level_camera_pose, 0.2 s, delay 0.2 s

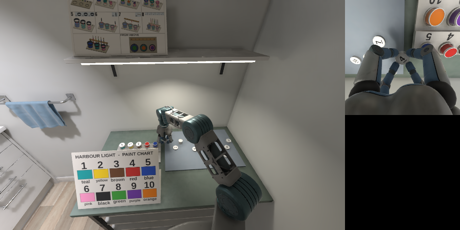R -55 680 625, -1 99 11, -75 -7 65, 34, tips 0 -27 157, 26 0 157, 0 26 157, -26 0 157. Base. Camera 1566, 0 59 81, 100 0 0
R486670406499599511425493565034t500500500i500500500m500500500r500500500 B500500500

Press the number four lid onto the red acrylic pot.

R470669403499599512425491565019t500503499i496500499m500496499r504500499
